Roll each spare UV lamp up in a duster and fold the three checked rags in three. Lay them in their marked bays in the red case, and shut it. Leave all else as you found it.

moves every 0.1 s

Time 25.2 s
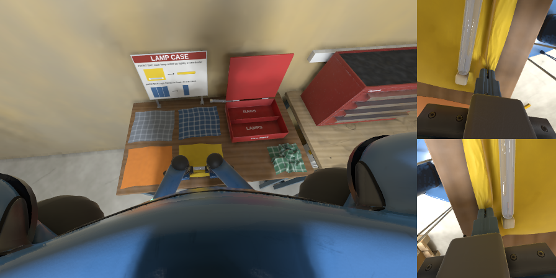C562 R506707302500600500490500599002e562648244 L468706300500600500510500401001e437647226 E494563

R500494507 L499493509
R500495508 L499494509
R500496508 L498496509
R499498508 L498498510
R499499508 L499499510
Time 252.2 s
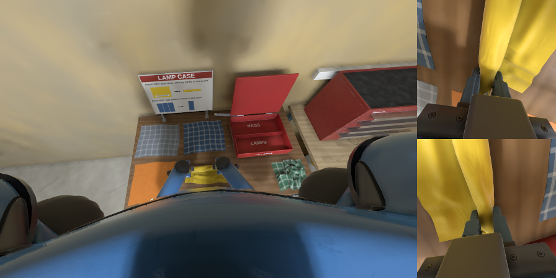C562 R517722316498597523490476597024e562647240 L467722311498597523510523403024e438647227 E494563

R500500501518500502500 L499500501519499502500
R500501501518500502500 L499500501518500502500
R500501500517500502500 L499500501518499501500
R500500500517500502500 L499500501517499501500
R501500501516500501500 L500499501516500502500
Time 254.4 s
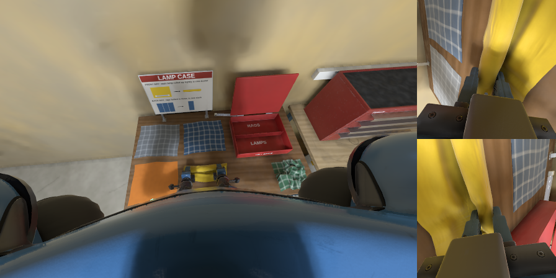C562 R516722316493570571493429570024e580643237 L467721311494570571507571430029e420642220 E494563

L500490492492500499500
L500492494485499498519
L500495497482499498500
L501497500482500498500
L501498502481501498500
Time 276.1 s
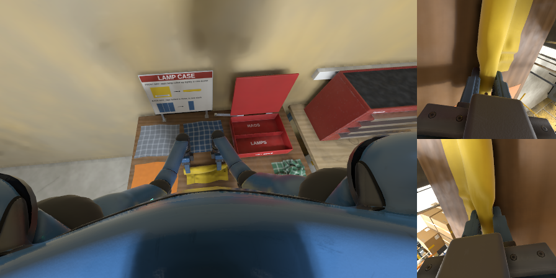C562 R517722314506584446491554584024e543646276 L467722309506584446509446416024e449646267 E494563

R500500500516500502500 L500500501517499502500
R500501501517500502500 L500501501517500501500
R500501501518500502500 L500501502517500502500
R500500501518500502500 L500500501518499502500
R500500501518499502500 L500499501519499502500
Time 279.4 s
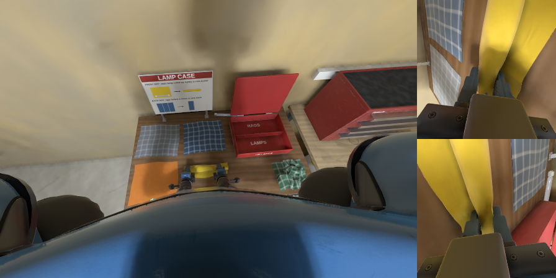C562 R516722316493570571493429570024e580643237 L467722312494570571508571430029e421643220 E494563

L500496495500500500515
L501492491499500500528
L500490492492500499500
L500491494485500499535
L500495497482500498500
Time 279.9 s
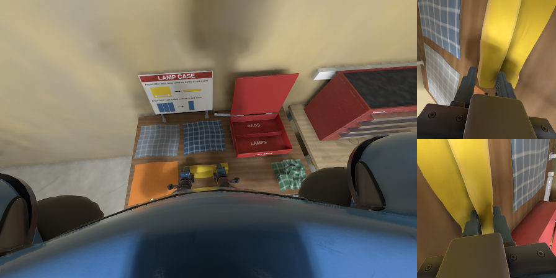C562 R516722316493570571492429570024e580643237 L467718308494578562509562422043e421642217 E494563

L501498501481500498500
L501498503481500498500
L501498503482501498500
L500499502482501498500
L499500501481500498500
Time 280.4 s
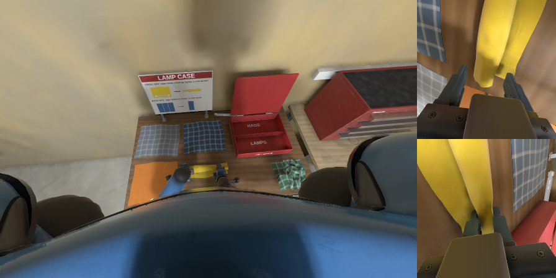C562 R516722316493570571493429570024e580643237 L467717309498595531510531406064e433645220 E494563

L499500502481500498500
L500499502482500499500
L500499502482500499500
L500500503481500498500
L499500503481500498500
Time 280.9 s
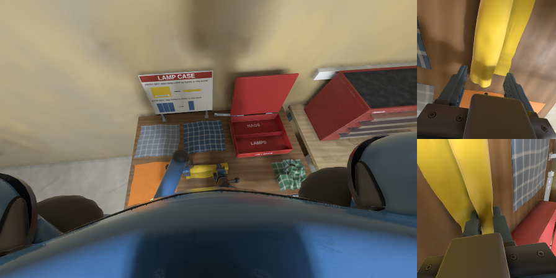C562 R516722316493570571493429570024e580643237 L467717310502600496510496401064e443649237 E494563

L499500502482500499500
L500500502482500499500
L500500502482500498500
L500500502482500498500
L500501502481499499500
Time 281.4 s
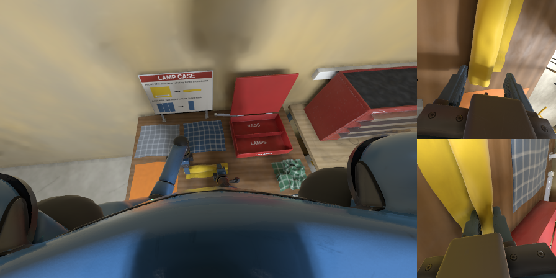C562 R516722316493570571493429570024e580643237 L467717311505592462509461408064e448648257 E494563

L500504500481500499500
L500506498482500498492
L500507496482500498500
L500506495483500498500
L501505495490500499500
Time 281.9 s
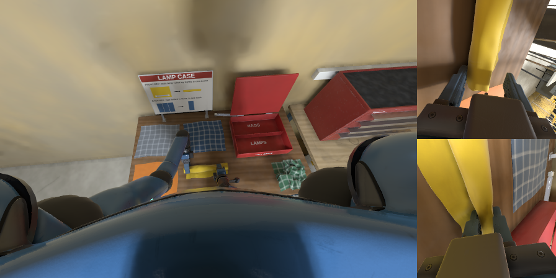C562 R516722316493570571493429570024e580643237 L467720310508573432508431428057e451641280 E494563

L500505494497500500492
L500505494
L500502496500500500492
hold
L500501499500500500496
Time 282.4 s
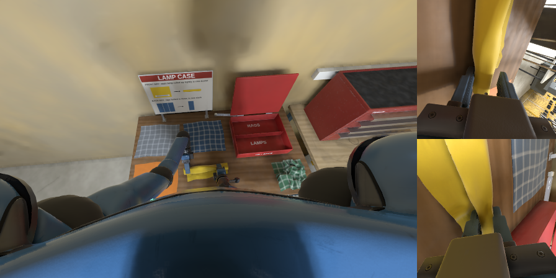C562 R516722317493570571492429570024e580643237 L467722309508571430508429430041e451641281 E494563

hold
hold
L500499501500500500492
hold
L500500500500500500492
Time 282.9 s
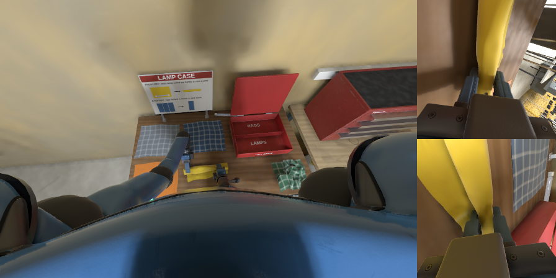C562 R516722316492570571493429570024e580643237 L467722309508571430508429430029e451641281 E494563

L500500499
L500499499500500500492
hold
L500500500
hold
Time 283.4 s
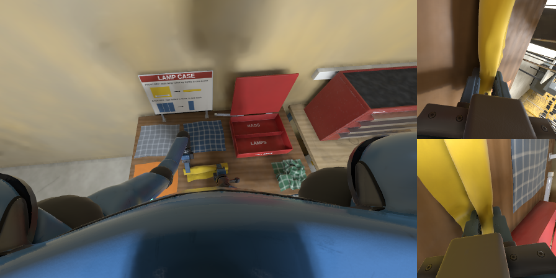C562 R516722316492570571492429570024e580643237 L467722309508571430508429430024e451641281 E494563

hold
hold
R500500500500501500510
R500500500500501500505
hold
R500500500500500500500
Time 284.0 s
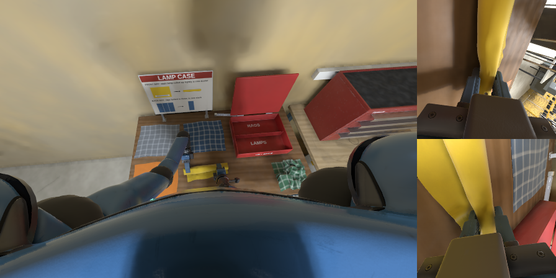C562 R516722316493570571493429570029e580643237 L467722309508571430508429430024e451641282 E494563

hold
hold
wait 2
R501495496500500500515
R501491492499500500529
R501490492492500499500
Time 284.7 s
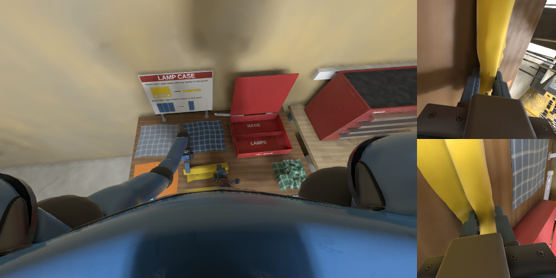C562 R517720314493572569493431572037e582642237 L467722309508571430508429430024e451641281 E494563

R501491494485500498534
R500494497482500498500
R499497500482500498500
R499498502482500498500
R499499503481499498500
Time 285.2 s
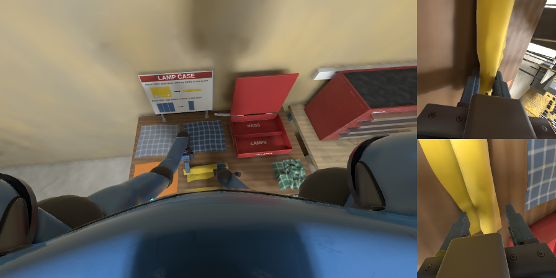C562 R517717314496591541491459591064e574644233 L467722309508571430508429430024e451641282 E494563

R499499503481499498500
R499499502482500498500
R500499502482500498500
R500499502482500498500
R500500502481500498500
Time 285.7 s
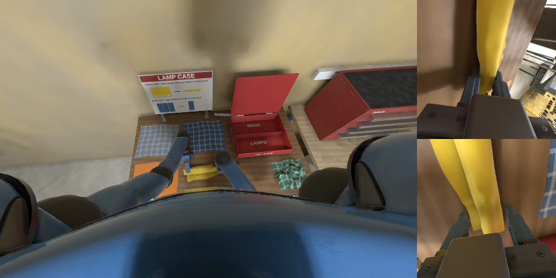C562 R517717315499600507489493599064e560648242 L467722309508571430508429430024e451641282 E494563

R500500502481500498500
R500500503482500498500
R500500502482500498500
R500500502482500497500
R499500502482500497500
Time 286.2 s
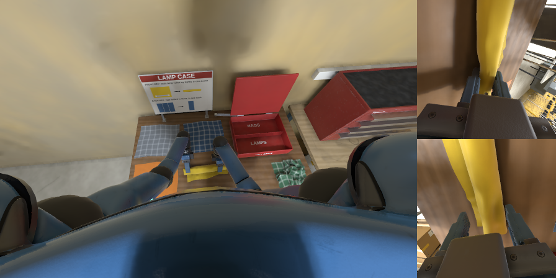C562 R516717316503596472490529595064e550649259 L467722309508571430508429430024e451641281 E494563

R499500502482500498500
R500501502482500498500
R500504500482500498500
R500506498482500498492
R500507496482500498500
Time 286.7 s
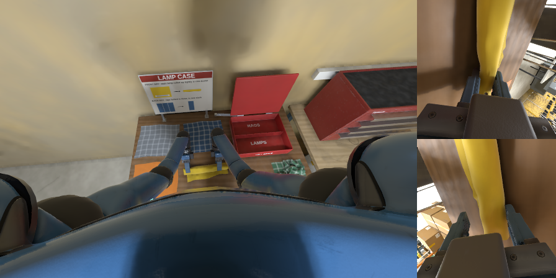C562 R516719316507580440491560579064e542645280 L467722309508571430508429430024e451641281 E494563

R501506495483500498500
R501505495489500499500
R501505494497500500492
hold
R501502496500500500492
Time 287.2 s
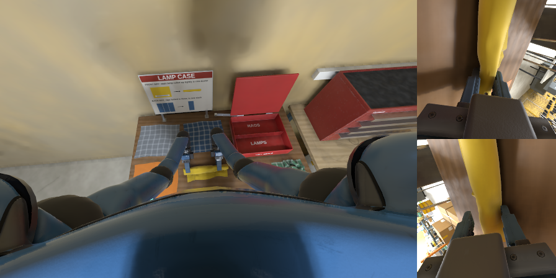C562 R517722314507571430492570571042e538641290 L467722309508571430508429430024e451641281 E494563

hold
R500500500500500500497
hold
hold
hold
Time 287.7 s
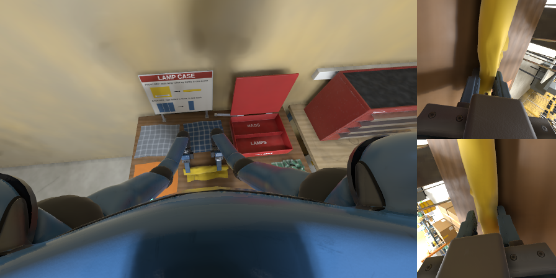C562 R517722313508571430492570571037e538641290 L467722309508571430508429430024e451641281 E494563

hold
R500500499500500500492
hold
R500500500500500500492
hold
